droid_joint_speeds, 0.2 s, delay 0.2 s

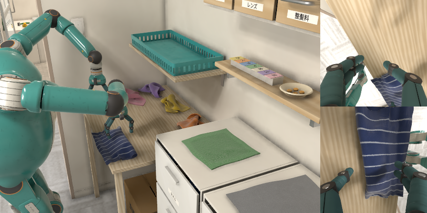R joints 80 28 -79 88 76 -81 -103, 427 -5 62, -1 -1 -100, -100 0 1, 95, tips 0 -56 146, 12 55 147, -12 55 147. L joints 109 72 -123 113 -81 51 24, 402 283 124, -1 -1 -100, 87 -49 0, 44, tips 0 31 146, 12 -30 147, -12 -30 147. Torso joints 485. Base. Camera 87 -1371 868, 34 84 -43, 92 -39 -3

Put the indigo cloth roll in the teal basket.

[-0.05, -0.03, -0.03, -0.05, -0.05, 0.05, -0.02, 0.24, 0.000, 0.000, 0.000, 0.000, -0.005, 0.000, 0.000, 0.000, 0.000, 0.00, 0.00, 0.00, 0.00, 0.00, 0.00, 0.00, 0.65, 0.000, 0.000, 0.000, 0.000, 0.000, 0.000, 0.000, 0.000, 0.000, 0.000, 0.000, 0.000, 0.00]
